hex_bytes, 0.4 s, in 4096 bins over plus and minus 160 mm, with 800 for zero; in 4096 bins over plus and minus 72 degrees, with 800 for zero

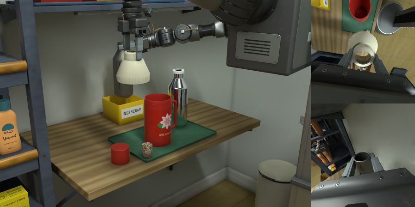R -155 238 1512, -98 17 -12, -12 0 99, 42. L -75 202 1112, 0 100 1, 62 1 -78, 58. Base. Camera 588, 0 32 95, 100 0 0

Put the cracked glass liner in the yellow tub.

4CA8128A1800800800B0580080080080080080094C800800800
